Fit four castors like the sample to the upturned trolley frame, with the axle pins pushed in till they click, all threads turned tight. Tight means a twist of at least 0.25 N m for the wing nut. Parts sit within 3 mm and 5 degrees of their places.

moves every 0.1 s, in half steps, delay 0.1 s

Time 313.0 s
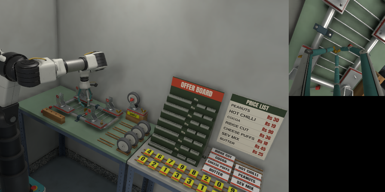C527 R421734645512599493456499410028t500480700i519511699m483510700e447619578

R504502498474432482500t500503499i497499499m503498499
R502504497474438485500t500506499i493496499m507496498
R501510498480456490500t500499501i500500501m499501501
R500518497488474493500
R500520497
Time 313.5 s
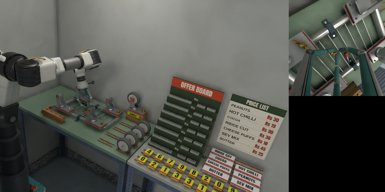C527 R423735644527595485498485401018t500483699i513508699m487508699e438619586

R500518497m498501500
R498514499
R498512499
R498510499
R498506499
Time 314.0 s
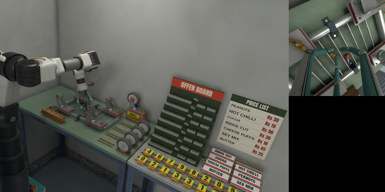C527 R423739644529595484500484401023t500482700i515509699m484509699e436622587

R498504499
R498500499
R498494499
R498486499t500497500i503501500m498501500
R500480497t500491500i507504500m493504500
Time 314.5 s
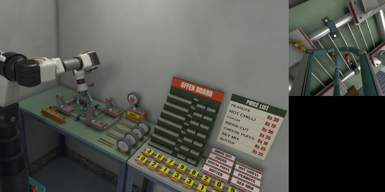C527 R424739644529595484500484401024t500482700i515509700m484509699e436623587

R501474496t500487500i512507500m489506500
R502472494t500488500i511507500m488506500
R504470495t500493500
R502478497i503502500
hold
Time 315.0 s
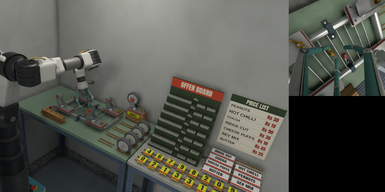C527 R425734643529595485500484401056t500466700i529517700m470517700e438620586

hold
hold
R497504500
R499512502
R499520502
R497524500
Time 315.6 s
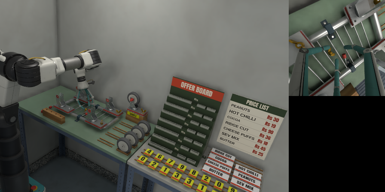C527 R425735643528595484500484401056t500466700i530517700m470517700e438619586

R497526500e491516505
R497522500
R497518500
R497512498
R498508499
